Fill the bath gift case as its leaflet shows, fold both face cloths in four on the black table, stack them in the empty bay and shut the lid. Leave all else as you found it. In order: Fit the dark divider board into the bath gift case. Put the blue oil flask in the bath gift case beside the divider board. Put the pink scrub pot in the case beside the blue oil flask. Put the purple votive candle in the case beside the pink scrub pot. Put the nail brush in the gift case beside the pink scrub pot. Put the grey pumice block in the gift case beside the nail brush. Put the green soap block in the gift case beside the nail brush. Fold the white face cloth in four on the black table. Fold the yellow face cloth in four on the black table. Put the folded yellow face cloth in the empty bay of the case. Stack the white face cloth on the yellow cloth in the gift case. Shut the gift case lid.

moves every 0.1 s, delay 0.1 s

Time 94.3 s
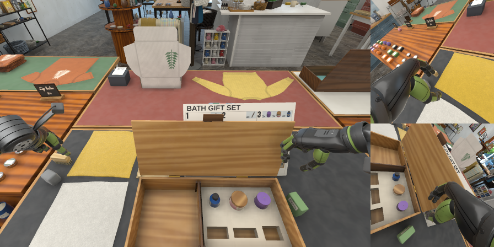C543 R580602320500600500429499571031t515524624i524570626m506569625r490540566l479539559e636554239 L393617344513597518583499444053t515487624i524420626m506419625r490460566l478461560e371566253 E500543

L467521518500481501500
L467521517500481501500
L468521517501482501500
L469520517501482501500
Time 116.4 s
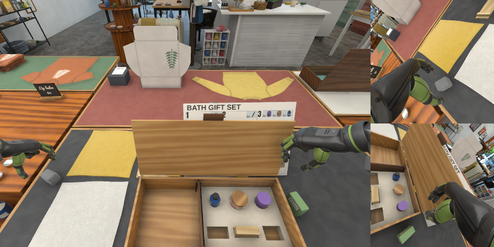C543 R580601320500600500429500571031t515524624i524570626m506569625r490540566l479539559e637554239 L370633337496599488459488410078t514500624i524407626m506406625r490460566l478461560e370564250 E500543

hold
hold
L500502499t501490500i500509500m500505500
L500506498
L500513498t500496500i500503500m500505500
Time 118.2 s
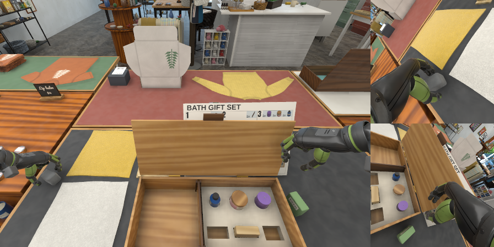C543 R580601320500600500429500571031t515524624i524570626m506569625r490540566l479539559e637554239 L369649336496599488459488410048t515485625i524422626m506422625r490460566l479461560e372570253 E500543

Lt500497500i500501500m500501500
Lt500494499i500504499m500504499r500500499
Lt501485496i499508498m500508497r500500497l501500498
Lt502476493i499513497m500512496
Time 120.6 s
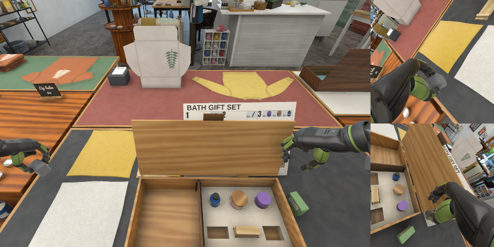C543 R580601320500600500429500571031t515524624i524570626m506569625r490540566l479539559e637554239 L370631336496599488459488410031t515476624i523430625m506430625r490457556l478459551e370563249 E500543

L501498499 B491481500
B486471500
B481462500
B477455500
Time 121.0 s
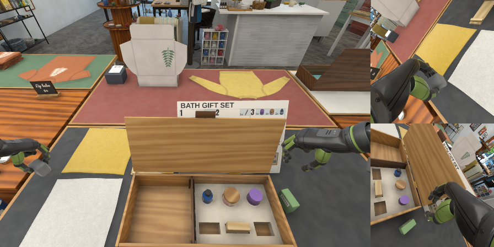C543 R581601319500600500429500571031t515524624i524570626m506569625r490540566l479539559e638553237 L371631335496599488459488410031t515476624i523430625m506430625r490457556l478459551e372563248 E500543

B474449500
B473444499
B472441499
B471440500
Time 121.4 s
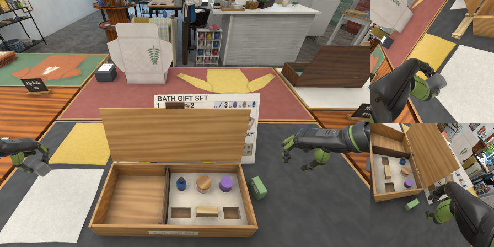C543 R580601320500600500429500571031t515524624i524570626m506569625r490540566l479539559e634554240 L370631336496599488459488410031t515476624i523430625m506430625r490457556l478459551e367563251 E500543

B471441500
B472443500
B474448500
B477453500
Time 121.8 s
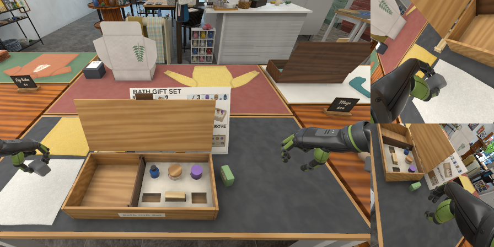C543 R579601320499600500429499571031t515524624i524570626m506569625r490540566l479539559e636554240 L369631336495599489459488410031t515476624i523430625m506430625r490457556l478459551e369563250 E500543

B480461500
B484469500
B489478500
B494487500
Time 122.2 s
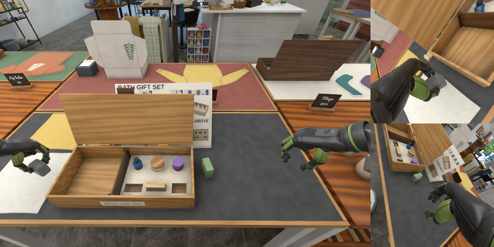C543 R579601320499600500429499571031t515524624i524570626m506569625r490540566l479539559e635554240 L369631336495599489459488410031t515476624i523430625m506430625r490457556l478459551e369563250 E500543

hold
hold
hold
hold
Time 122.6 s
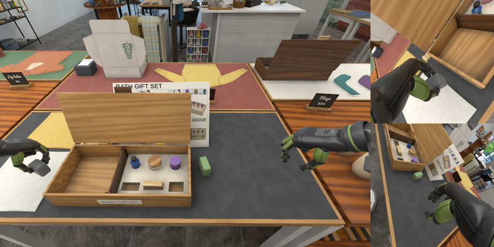C543 R580601320500600500429500571031t515524624i524570626m506569625r490540566l479539559e637554239 L370632336496599488459488410031t515476624i523430625m506430625r490457556l478459551e371563249 E500543

hold
hold
L504491500498498501500
L508484501496496502500
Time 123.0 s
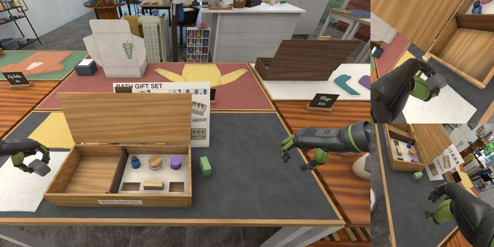C543 R580601320500600500429499571031t515524624i524570626m506569625r490540566l479539559e636554239 L370630336495599487460486409031t515476624i523430625m506430625r490457556l478459551e370563249 E500543

L518474502494493502500
L529469501493491503500
L542477499496492502500
L550490496499495501500
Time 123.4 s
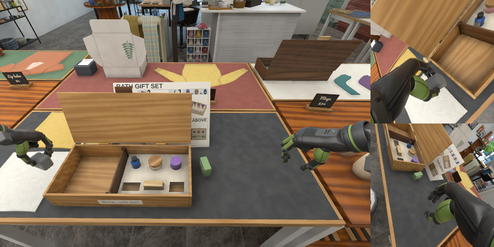C543 R580601320500600500429500571031t515524624i524570626m506569625r490540566l479539559e637554239 L382620337494598479471478407031t515476624i523430625m506430625r490457556l478459551e370561250 E500543

L554498494500496500500
L554500494501496499500
L554500494501496499500
L555500494501496499500
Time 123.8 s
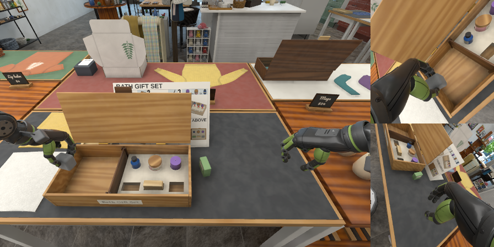C543 R580601320500600500429500571031t515524624i524570626m506569625r490540566l479539559e637554239 L405620335495598480477479405031t515476624i523430625m506430625r490457556l478459551e371563252 E500543

L555500494501495499500
L554500493501495499500
L553499494501496500500e510512525
L554499494502496500500e514512530
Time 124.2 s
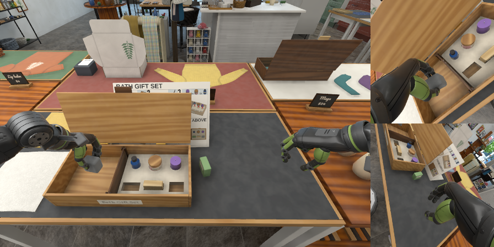C543 R580601320500600500429500571031t515524624i524570626m506569625r490540566l479539559e636554239 L428620333496598481483481403031t515476624i523430625m506430625r490457556l478459551e374568261 E500543

L554499494502496500500e518516532
L554500494501496499500
L554500494501496499500
L553500494501496500500
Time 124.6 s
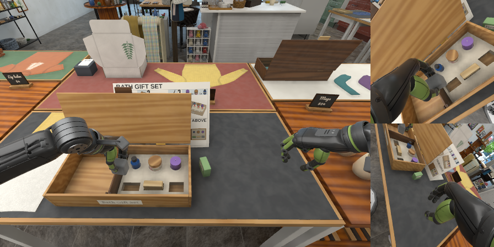C543 R580602320500600500429500571031t515524624i524570626m506569625r490540566l479539559e636554239 L452621331498599484489484402031t515476624i523430625m506430625r490457556l478459551e384576276 E500543

L553499494501496500500t501477493
L554500493502496500500
L553500493502496500500e545513535
L552501494501496500500e547510532
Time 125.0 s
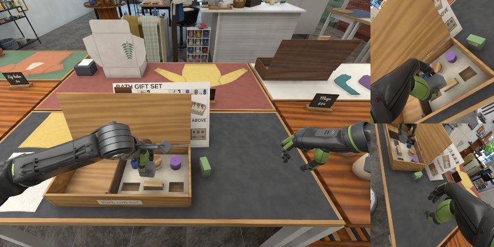C543 R580601320500600500429500571031t515524624i524570626m506569625r490540566l479539559e636554239 L476621328499599486495486401031t514476624i523430625m506430625r490457556l478459551e401584292 E500543

L548504495501497500500
L542510495502497500500
L525519497
L509524498500499499500
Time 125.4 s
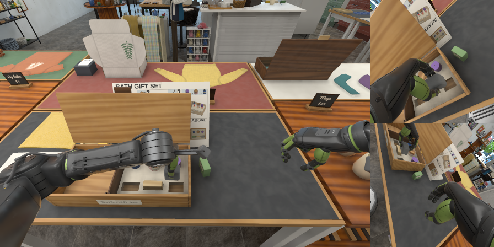C543 R579601320499600500429499571031t515524624i524570626m506569625r490540566l479539559e636553239 L493626327499599488500488401031t514476624i523430625m506430625r490457556l478459551e418589299 E500543

L500519499
L498512500
L499505500
hold
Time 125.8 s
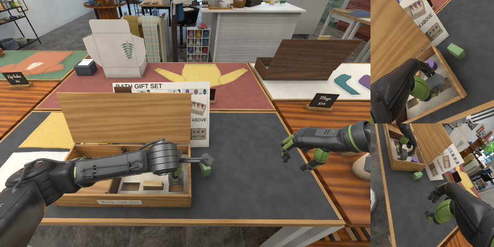C543 R579601320500600500429499571031t515524624i524570626m506569625r490540566l479539559e636553239 L494632327500599487500487401031t514476624i523430625m506430625r490457556l478459551e418592298 E500543

hold
hold
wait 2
L498499499
L497499499
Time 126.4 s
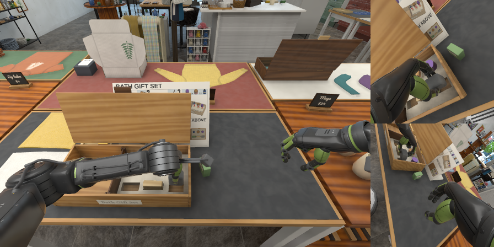C543 R579601320499600500429499571031t515524624i524570626m506569625r490540566l479539559e636554239 L494632327500599487500487401031t514476624i523430625m506430625r490457556l478459551e418592297 E500543

hold
hold
hold
L499501498501500500500
L499503498502500500500
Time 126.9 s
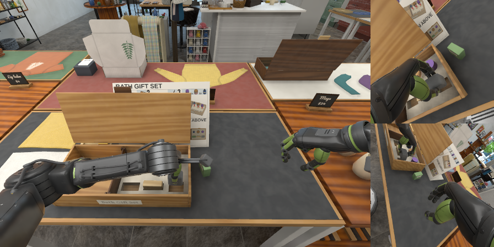C543 R579601320499600500429499571031t515524624i524570626m506569625r490540566l479539559e636554239 L493632327500599488500488401031t514476624i523430625m506430625r490457556l478459551e417592297 E500543

L499507497503500500500t503477493
L499510496503500500500
L499511497
L499510498501499500500e499502498
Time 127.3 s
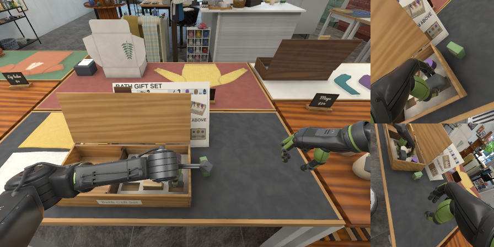C543 R579601320499600500429499571031t515524624i524570626m506569625r490540566l479539559e636553239 L493636326500600491500491400031t515476624i523430625m506430625r490457556l478459551e417594296 E500543

L499507499
L499504500
L499502499
hold
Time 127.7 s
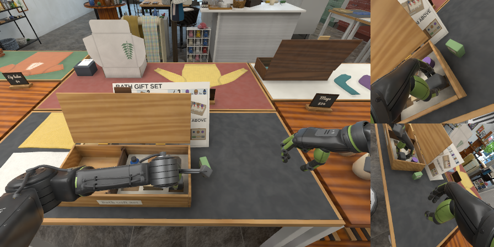C543 R579602320499600500429499571031t515524624i524570626m506569625r490540566l479539559e636554239 L493640326500600492501492400031t515476624i523430625m506430625r490457556l478459551e417595295 E500543

hold
L499499499
L499500499501501499500
L499501499
L499503499
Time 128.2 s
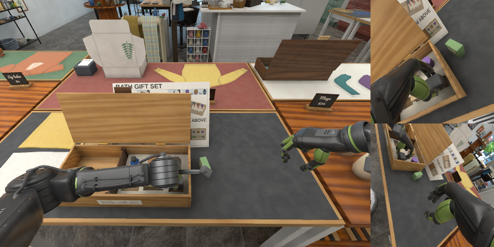C543 R579602320499600500429499571031t515524624i524570626m506569625r490540566l479539559e636554239 L493640326500600493500493400031t515476624i523430625m506430625r490457556l478459551e416595295 E500543

L499504499
L499504499
L499504499
L499505499
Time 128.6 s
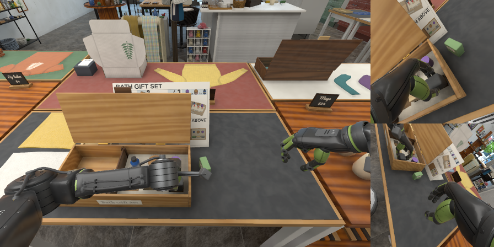C543 R579602320499600500429499571031t515524624i524570626m506569625r490540566l479539559e636554239 L493642326500600493500493400031t515476624i523430625m506430625r490457556l478459551e416596294 E500543

L499505499
L499504499
L499504499
L499504499
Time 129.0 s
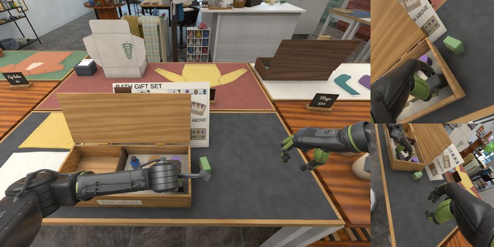C543 R579602320499600500429499571031t515524624i524570626m506569625r490540566l479539559e636554239 L493644326500600493500493400031t515476624i523430625m506430625r490457556l478459551e416597293 E500543

L499504499
L499504499
L499505499
L499504500
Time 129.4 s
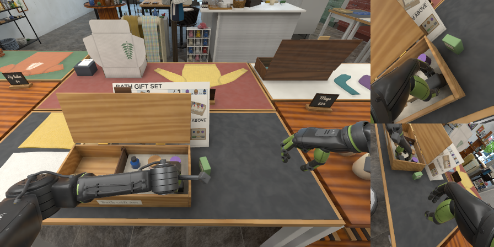C543 R579602320499600500429499571031t515524624i524570626m506569625r490540566l479539559e636554239 L493647326500600493500493400031t515476624i523430625m506430625r490457556l478459551e416598293 E500543

L499504499
L499499499
hold
hold
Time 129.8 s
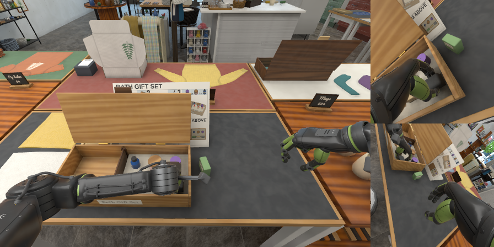C543 R579602320499600500429499571031t515524624i524570626m506569625r490540566l479539559e636554239 L493647327500600493500493400031t515476624i523431625m506430625r490457556l478459551e416598293 E500543

hold
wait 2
Lt501487497i500507498m500506498
Lt500499500i500501500m500501500
Lt500502500i500498500m500498500
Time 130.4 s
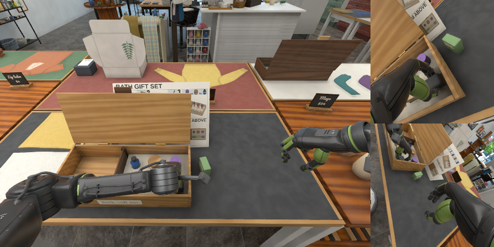C543 R579602320499600500429499571031t515524624i524570626m506569625r490540566l479539559e636554239 L493647326500600493500493400031t515476624i524430625m506430625r490457556l478459551e416598293 E500543

Lt500504500i499496500m500496500
Lt500505500i500494500m500494500r500501502l500501501
Lt500505500r500502504l500501503
Lt500503500r500503505l501503504
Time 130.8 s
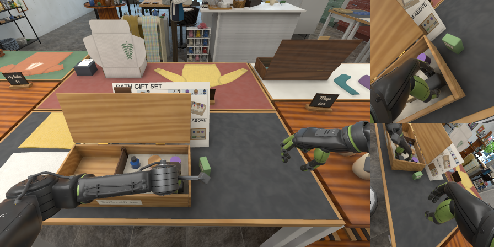C543 R579602320499600500429499571031t515524624i524570626m506569625r490540566l479539559e636554239 L493647326500600493500493400041t515481624i523425625m506425625r490458557l478459551e416598292 E500543

Lr500501506l501501505
L499497499
L499494499r500500504l500500502
L499488499l500500502
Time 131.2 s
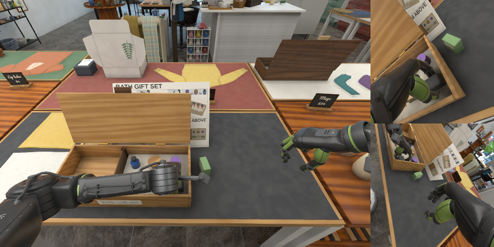C543 R579602320499600500429499571031t515524624i524570626m506569625r490540566l479539559e636554239 L493646326500600493500493400045t515483624i524424625m506423625r490459563l479461557e416598293 E500543

L499480499r500500502
L499470500500501500500l500500502
L501461501499503500500r500500501
L505463504499507501500
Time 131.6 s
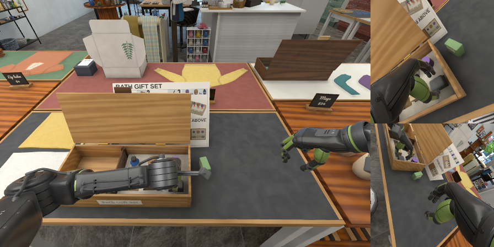C543 R579602320499600500429499571031t515524624i524570626m506569625r490540566l479539559e636554239 L493636326500600493499493400045t515483624i524424625m506423625r490459565l478461559e416594296 E500543

L509477508499513501500e505481513
L512489510498517501500
L513495511498518501500
L514497511499518501500
